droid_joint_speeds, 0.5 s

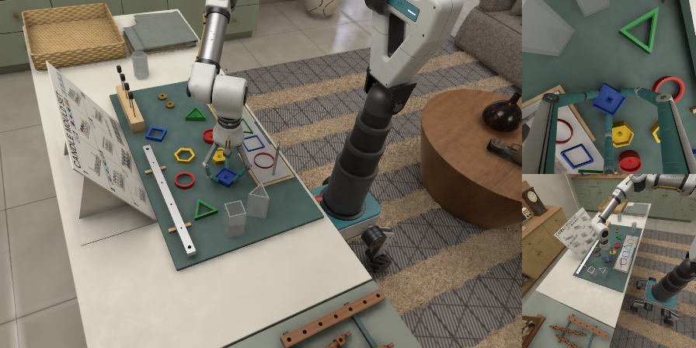R joints 99 11 -127 75 -72 58 -68, 557 20 809, 0 0 -100, 57 -82 0, 51, tips 0 -29 199, 28 16 199, -30 17 199. Torso joints 356. Base. Camera 893 729 1664, -37 -58 -73, -89 44 10

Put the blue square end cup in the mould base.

[0.23, 0.19, 0.00, 0.39, -0.02, 0.03, 0.45, 0.79, 0.000, 0.000, 0.000, -0.002, 0.003, -0.002, 0.000, 0.001, -0.002, -0.003, 0.000, 0.000, 0.000]
